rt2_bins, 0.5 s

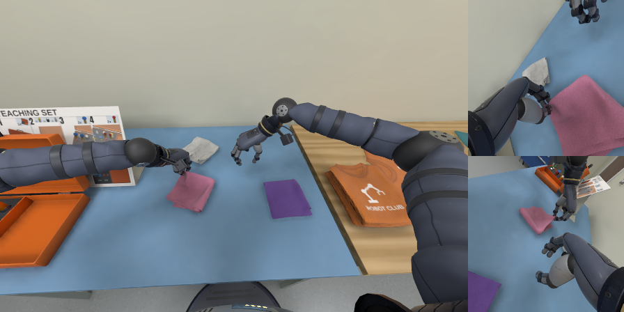R 524 -73 98, 0 -1 -100, -2 100 -1, 40, tips 15 19 124, 23 74 125, 6 74 125, -10 40 67, -21 40 59. L 514 170 58, 0 4 -100, -91 40 2, 0, tips 15 -43 122, 23 -58 125, 6 -56 124, -10 -43 56, -22 -42 51. Base. Head -3 46. Camera 131 -4 531, 70 -4 -72, -5 -100 0

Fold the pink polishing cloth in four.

0 128 128 129 128 128 128 149 128 128 128 128 128 128 128 128 128 128 128 128 128 128 128 112 134 182 159 109 92 255 128 128 128 128 128 128 128 128 128 128 128 128 128 128 128 128 128 128 128 128
